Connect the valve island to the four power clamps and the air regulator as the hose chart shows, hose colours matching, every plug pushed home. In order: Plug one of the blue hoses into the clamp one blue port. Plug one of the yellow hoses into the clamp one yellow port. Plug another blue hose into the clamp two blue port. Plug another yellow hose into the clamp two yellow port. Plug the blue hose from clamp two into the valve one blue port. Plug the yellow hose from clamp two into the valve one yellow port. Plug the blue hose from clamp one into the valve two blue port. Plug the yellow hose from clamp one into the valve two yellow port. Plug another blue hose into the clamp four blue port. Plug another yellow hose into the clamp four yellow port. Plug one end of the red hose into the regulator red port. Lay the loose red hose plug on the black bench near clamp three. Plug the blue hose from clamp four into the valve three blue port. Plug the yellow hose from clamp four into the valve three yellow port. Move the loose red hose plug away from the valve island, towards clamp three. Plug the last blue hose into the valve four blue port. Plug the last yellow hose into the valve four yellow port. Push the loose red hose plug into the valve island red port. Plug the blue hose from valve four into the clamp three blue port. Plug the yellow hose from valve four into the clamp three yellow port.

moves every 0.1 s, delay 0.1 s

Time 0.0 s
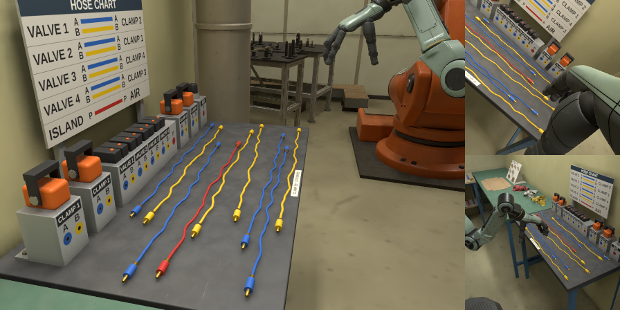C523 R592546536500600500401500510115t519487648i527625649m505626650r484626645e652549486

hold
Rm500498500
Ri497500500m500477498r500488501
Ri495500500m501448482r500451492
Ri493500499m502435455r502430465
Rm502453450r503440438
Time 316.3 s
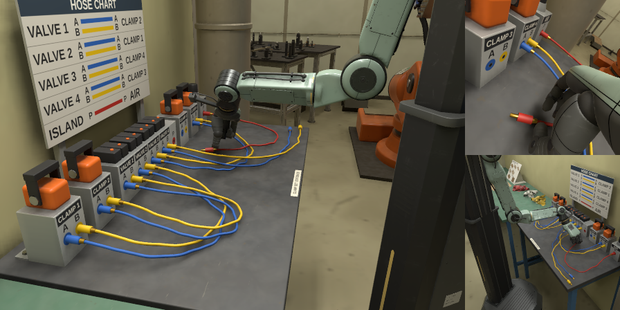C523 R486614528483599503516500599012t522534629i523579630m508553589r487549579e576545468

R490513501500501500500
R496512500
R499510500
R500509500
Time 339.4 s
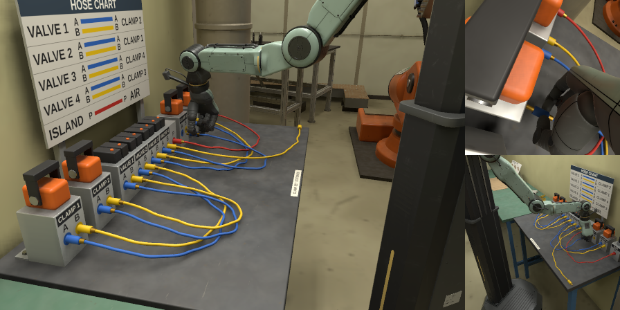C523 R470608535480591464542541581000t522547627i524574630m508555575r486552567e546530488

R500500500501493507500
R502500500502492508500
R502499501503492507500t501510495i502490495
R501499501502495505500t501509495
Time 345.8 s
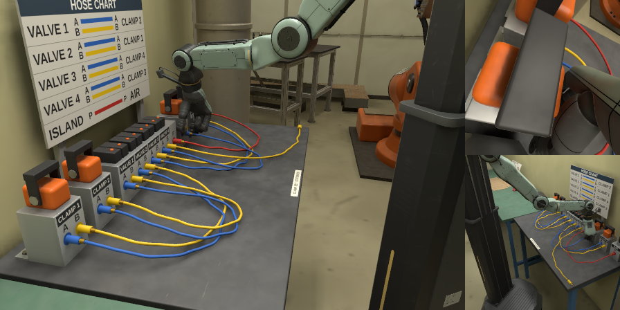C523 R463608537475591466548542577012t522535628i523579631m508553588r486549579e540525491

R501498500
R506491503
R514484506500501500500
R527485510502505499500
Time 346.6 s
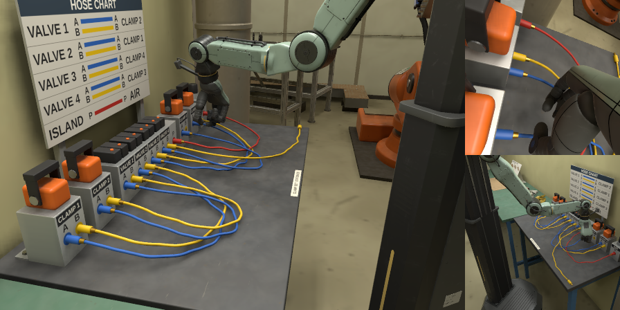C523 R486601546472593478563535569011t522535628i523578631m508552589r487548580e558536486

R557499519507517495500
R557499519506517495500
R557500520506517494500
R557502520506517494500
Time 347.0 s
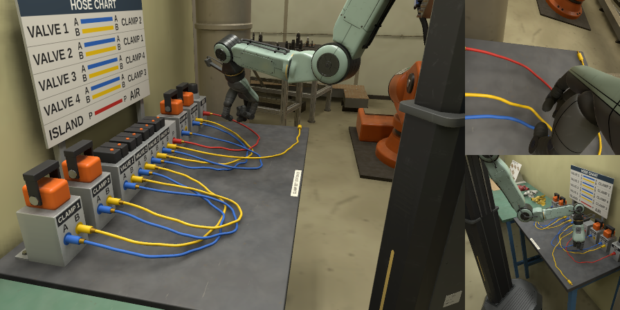C523 R512601555475597494581524554011t522535628i523578631m508552589r487548580e569541483

R557503519506518494500
R557505519507518494500
R556507519506517493500
R555509519505516493500
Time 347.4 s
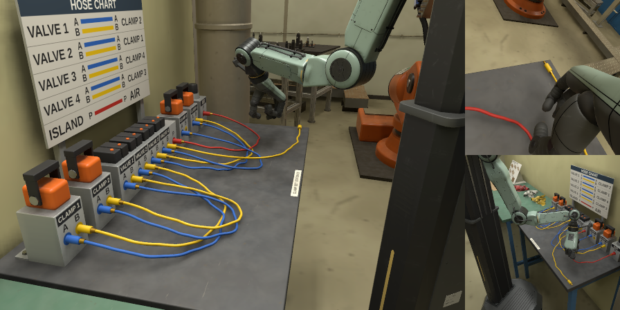C523 R537603564483598508594513532011t522535628i523578631m508552589r487548580e577543482

R554512519504515493500
R550513518504514493500
R543512515504512494500
R534510512503510495500
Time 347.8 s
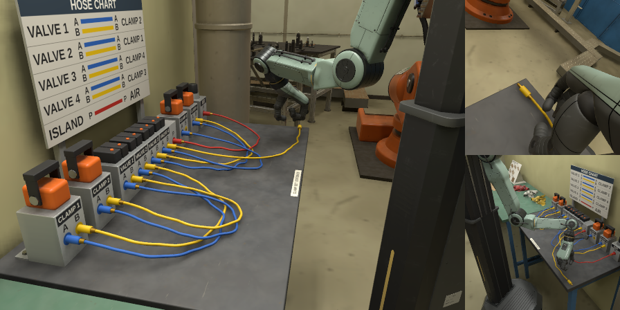C523 R557607571493599515599504514011t522535628i523578631m508552589r487548580e580543484

R525507509502507496500
R513504505
hold
hold
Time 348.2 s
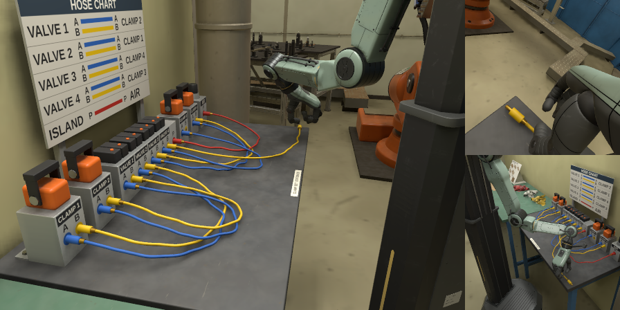C523 R566610575499599517600500506011t522535628i523578631m508552589r487548580e581543486

hold
R499504507500501500500
R498509514500502500500
R497512517500502500500
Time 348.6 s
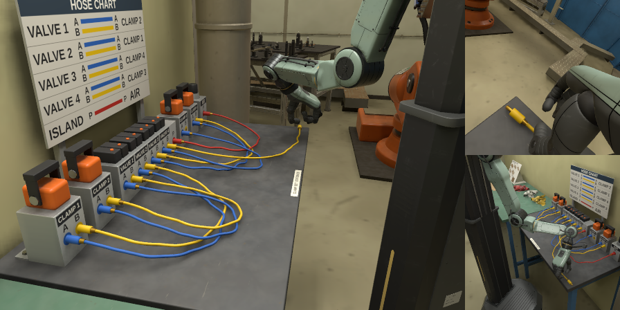C523 R566611577499598517600500505011t522535628i523578631m508552589r487548580e579541489

R497513516500502500500
R498513511
R500512505
R500511502
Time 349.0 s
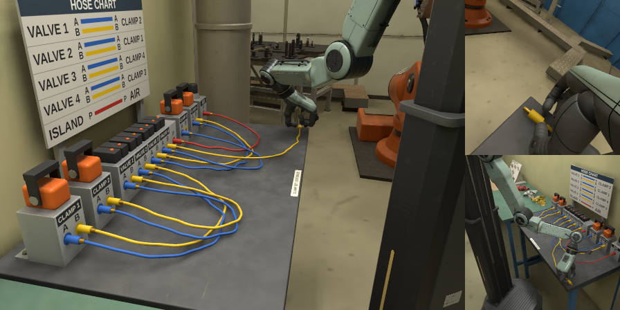C523 R565618583500599517600500503011t522535628i523578631m508552589r487548580e576539496

R500509501
R500505500
hold
Rt500502501i500497501
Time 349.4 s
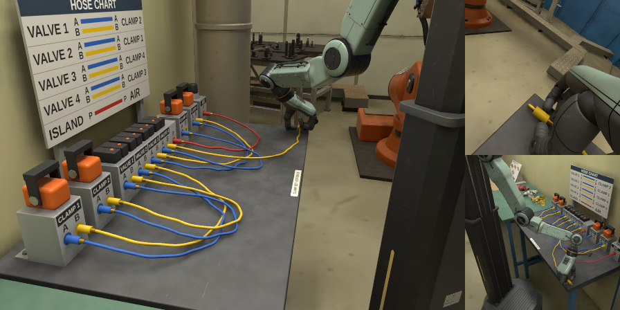C523 R565619583500598518600500503011t522535628i523578630m508552589r487548580e575538497

Rt500504501i500496501
hold
Ri500496501
Ri500496501
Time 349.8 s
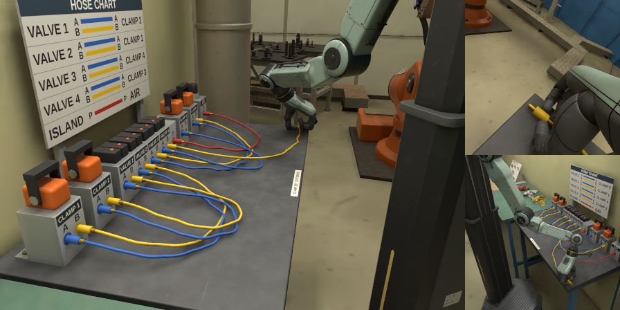C523 R565619583499598518600500503006t522538628i524574630m508552589r487548580e575538497

Rt500501501i500495501
Rt500502500i500500501
Rt501506497i501493496m500500499r500500498
Rt502514493i503486492m500500496r500500496
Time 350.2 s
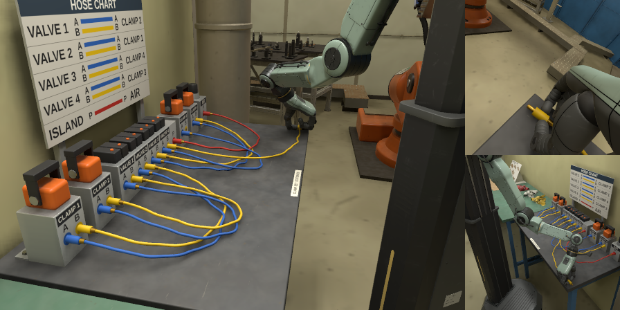C523 R565619583499598518600500503003t522540628i524571630m508552589r487549580e575538497

Rt503520489i504480487
Ri504482489m500500496r500500496
R501503499t503520490i503481489m500500496r500500497
Ri503481490m500500496r500500497
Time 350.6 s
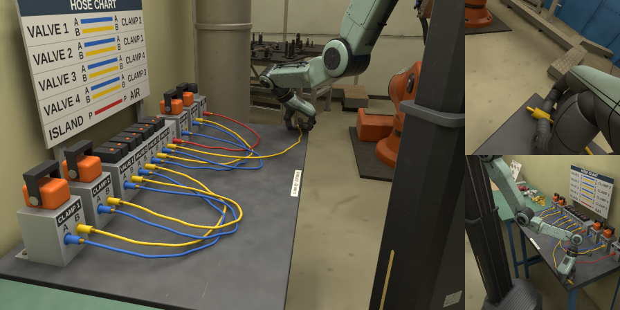C523 R565620583499598518600500503000t522542626i525568628m508552583r487549574e575538497

Rm500500496r500501497
hold
R500498499t504520490m500500496r500501497
R498489498
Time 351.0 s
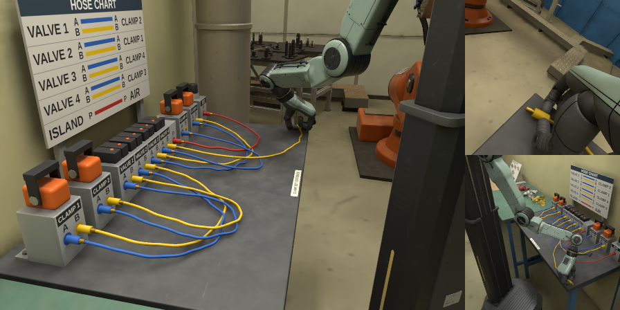C523 R565619583499598517600500503000t521542627i525568629m508553580r487550571e575538496

R489479499500497500500t504519491i503482490m500500497r500501497
R478473498500493501500t504515493i503486492m500501497r500501497
R466472497500490502500t504513494i502488493
R455474497499488502500t504515493i502486492m500502499r500501498
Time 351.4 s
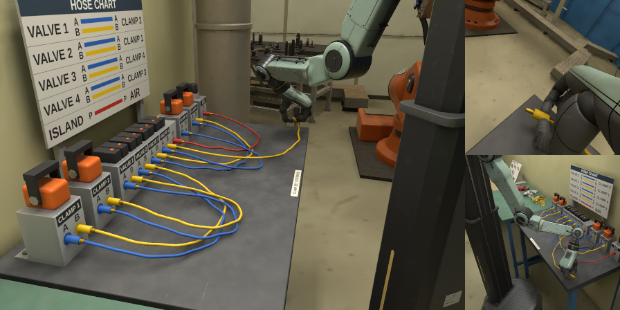C523 R553607582495598517599502515000t521541628i525568630m508554575r487551567e574539493

R448479497499488502500t504518491i503484491m500501500
R445485497499489502500t505520489i504482489r500501500
R445490496499489502500t505521488i504481488
R445491495500490502500t505523488i503479487
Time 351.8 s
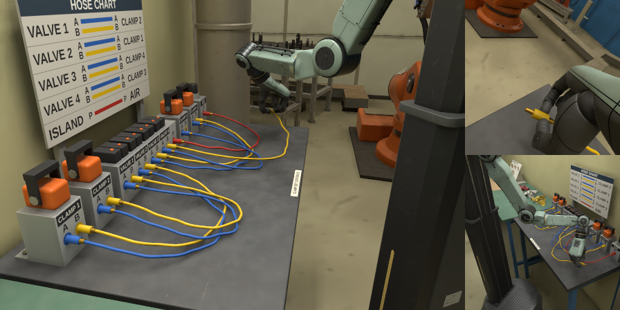C523 R531601580491598515595504530000t521542627i525568630m508554575r487552567e565536495

R450493493500490502500
R458496492499490502500t505521489i503481489
R469498490498488503500t506522488i504479487
R478500489497484505500
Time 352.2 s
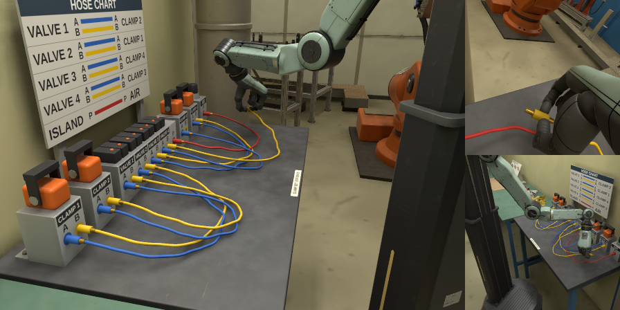C523 R512599577486598512589507545000t520542627i526568630m508554575r487552567e558533495

R482502485496481507500
R481503480496479507500
R477503475496478506500
R472502470494477506500
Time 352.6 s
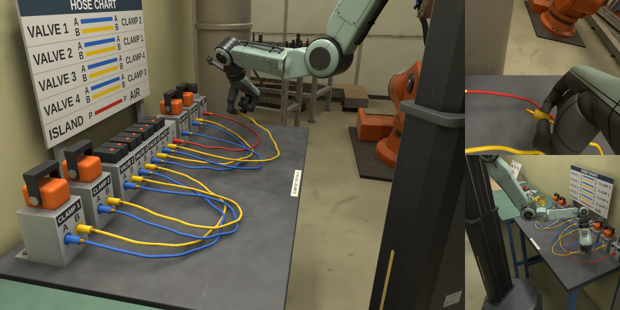C523 R502600568476597500570518569000t520542628i525568630m508554575r487552567e563538488

R470503469493477506500t506520489i504481489
R471504470493476506500t507523488i505479488
R473507471493476506500
R474510472493478505500
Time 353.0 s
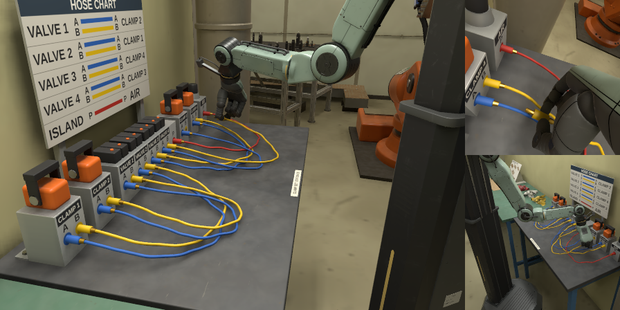C523 R487603551472593478535532588000t521542628i525568630m508554575r487552567e565540484

R476512476493481503500t506523487
R479511483494485502500
R482509491496491502500
R484507498
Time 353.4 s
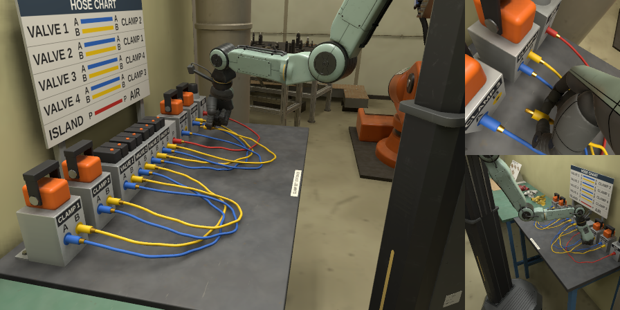C523 R479607545475591466517538591000t521542628i525568631m508554575r487552567e562538485

R485505501
R484504503500500500500
R489503503
R495501502
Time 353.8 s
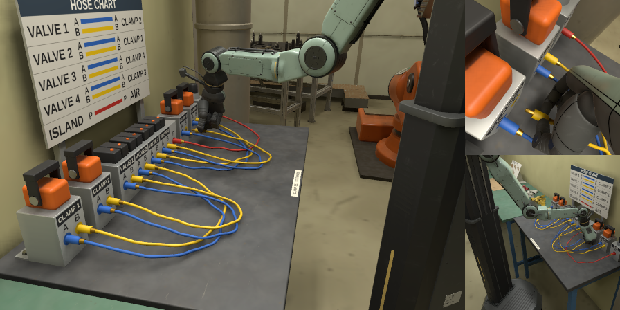C523 R473609545475591466516539591000t521542628i525568631m508554575r487552567e557535488

Rt506522488i504481488
Rt506518491i503485491m500500499r500501499
Rt506513494i503488494m500501498r499501498
R500500500500501500500t505511495i501490495m500500499r500500499
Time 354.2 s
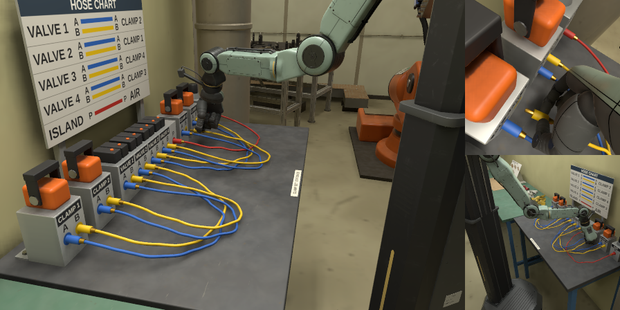C523 R473609545475591466517539591001t522541628i527568631m508555574r486553566e556535488

R499499500500504499500i500490494
R498498500500506498500t504511495m500499501r500500501
R498498500499507498500
R498499500499507497500
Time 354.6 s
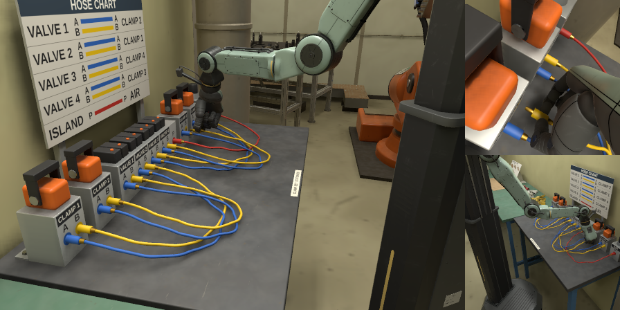C523 R472608546474591467525539589001t523541628i525568631m508554575r486552567e554534488

hold
hold
hold
R501500500500497501500
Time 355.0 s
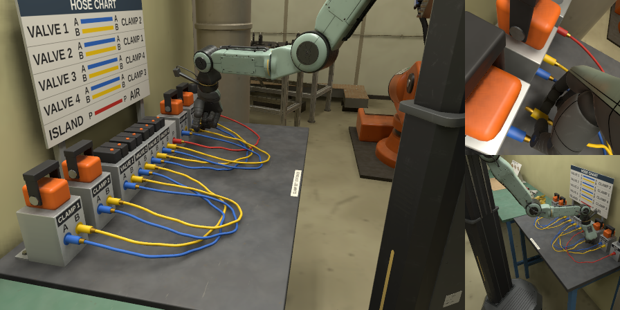C523 R471608546475591468527539588001t523541628i525568631m508554575r486553567e553533489

R501500500500494501500
R501500500500493501500
R501499500501494502500
R501499500500496501500
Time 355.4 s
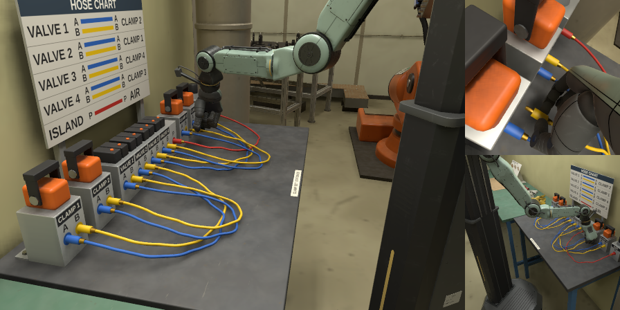C523 R472608546476591466518539590001t523541628i525568631m508554575r486553567e555534488

hold
R500500500500500500500
hold
hold
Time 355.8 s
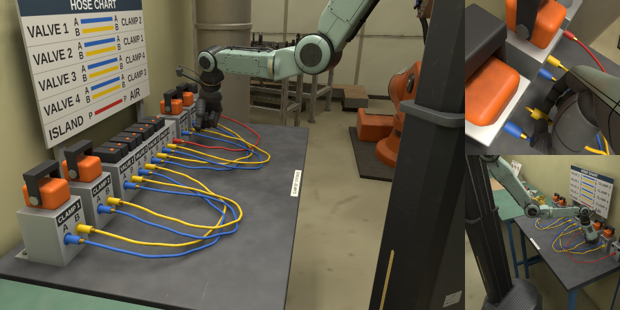C523 R472608546476591466518539590001t523541628i525568631m508554575r486553567e555534489

R498500500
R496500500500499501500
R495499500
R495499501
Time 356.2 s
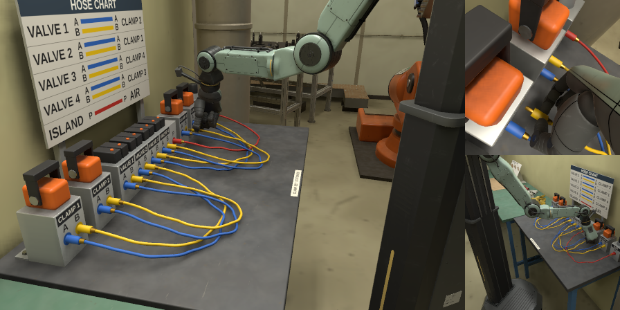C523 R470608546476591465517539591001t523541628i525568631m508554575r486553567e554534489

R495499501
R495500501
R495500502
R496500502
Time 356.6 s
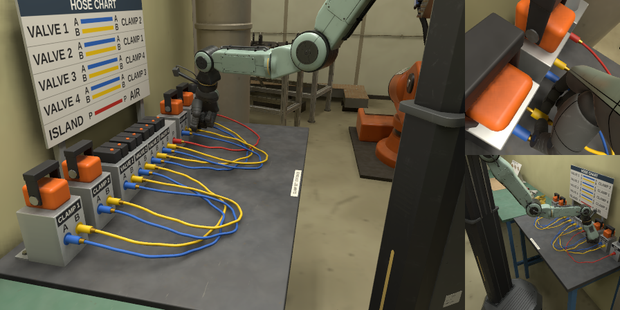C523 R469608546476591465517539591001t523541628i525568631m508554575r486553567e552533490

Rt503513494i501488493m500500501r500499501
Rt504515493i502486492
Rt504518491i503484491
Rt505520490i504482489
